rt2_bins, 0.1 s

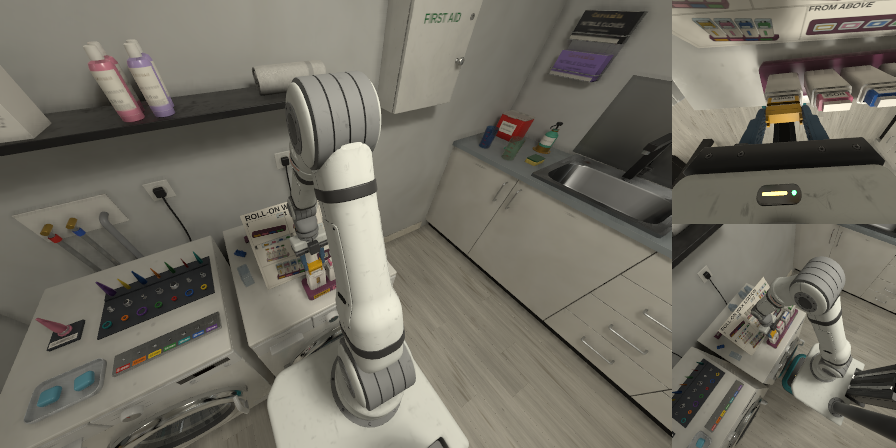R 417 -23 159, -19 0 -98, 2 -100 0, 50. Base. Camera -5 113 787, 62 -32 -71, -46 -89 0

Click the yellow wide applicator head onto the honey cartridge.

0 128 128 123 128 128 128 163 128 128 128
